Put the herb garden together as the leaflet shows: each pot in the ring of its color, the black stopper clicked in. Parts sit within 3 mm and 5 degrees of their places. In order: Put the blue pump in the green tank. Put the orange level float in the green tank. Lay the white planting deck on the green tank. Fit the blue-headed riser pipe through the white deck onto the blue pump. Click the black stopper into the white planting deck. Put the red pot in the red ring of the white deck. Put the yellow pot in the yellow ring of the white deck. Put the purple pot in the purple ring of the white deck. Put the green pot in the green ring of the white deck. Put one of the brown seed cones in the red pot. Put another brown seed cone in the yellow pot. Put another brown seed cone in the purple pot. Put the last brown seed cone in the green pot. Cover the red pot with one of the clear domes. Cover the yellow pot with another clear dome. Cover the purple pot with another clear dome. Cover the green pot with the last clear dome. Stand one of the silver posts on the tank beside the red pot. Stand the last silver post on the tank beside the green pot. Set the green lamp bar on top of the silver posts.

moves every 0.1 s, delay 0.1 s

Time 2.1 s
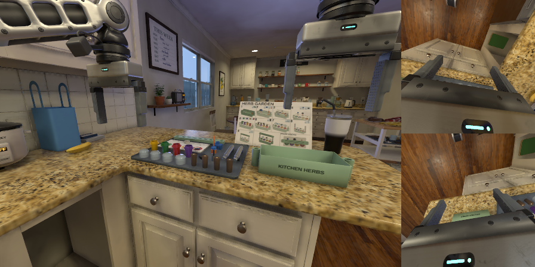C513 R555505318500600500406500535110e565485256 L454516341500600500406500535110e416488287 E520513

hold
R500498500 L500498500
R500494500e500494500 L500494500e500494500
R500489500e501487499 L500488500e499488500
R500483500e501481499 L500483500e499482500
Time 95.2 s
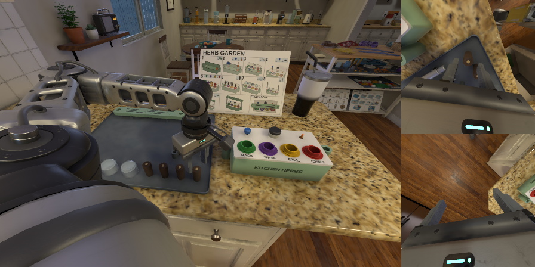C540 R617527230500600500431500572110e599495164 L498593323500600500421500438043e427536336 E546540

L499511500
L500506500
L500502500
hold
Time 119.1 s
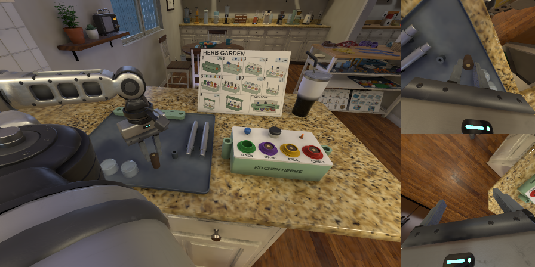C540 R617527230500600500431500572110e599494164 L468587329506599492421500438026e398529306 E546540

L548485506
L548486507
L548487507
L548487507
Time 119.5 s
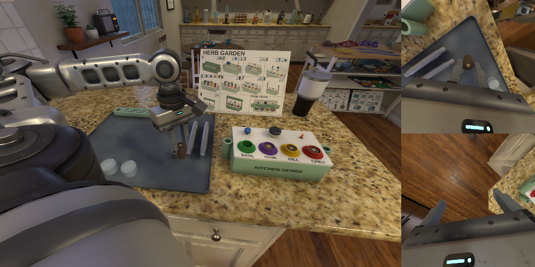C540 R617527230500600500431500572110e599494164 L489579332506599492421499438026e414531327 E546540

L548487507e548500530
L548487507e548497525
Re499499500 L548488507e549496520
L547488507
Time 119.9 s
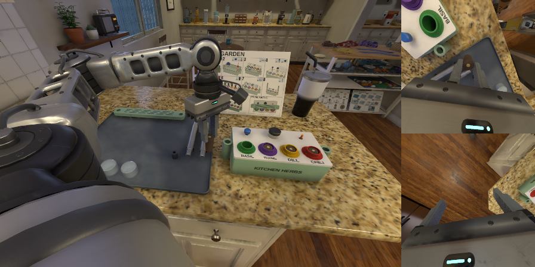C540 R617528230500600500431500572110e599495163 L510574335506599491421499438026e436533340 E546540

L547489507
L546491506
L536498505
L525503504
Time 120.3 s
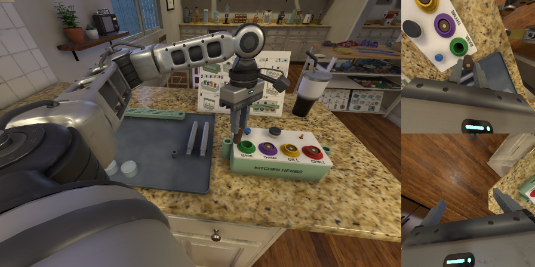C540 R617527230500600500431500572110e599494163 L531569338506599491421499438026e457531345 E546540

L512504502
L503502500500500500500
hold
hold
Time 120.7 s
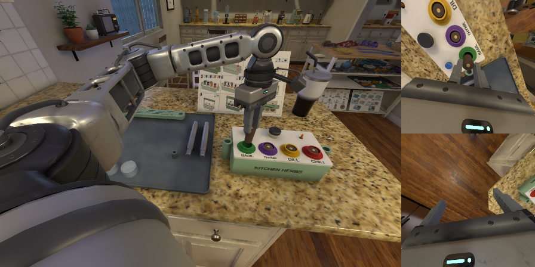C540 R617527230500600500431500572110e599494163 L537570339506599492421500438026e464531346 E546540

L500509500
L499518500
L499523500
L500524500
